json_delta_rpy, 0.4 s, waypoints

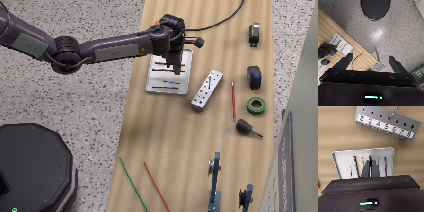R 620 -380 897, 7 -5 -100, -64 -76 0, 7. L 512 -35 1274, 0 0 -100, 0 100 0, 110. Camera -47 -1363 2295, 30 51 -80, 84 -54 -3

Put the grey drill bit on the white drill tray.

{"right": {"position": {"x": -0.8, "y": 0.1, "z": -5.2}, "rotation": {"roll": 0.8, "pitch": 1.3, "yaw": -0.5}, "grip": 0.00}, "left": {"position": {"x": -0.6, "y": -0.2, "z": 0.4}, "rotation": {"roll": -0.1, "pitch": 0.0, "yaw": 0.0}}}
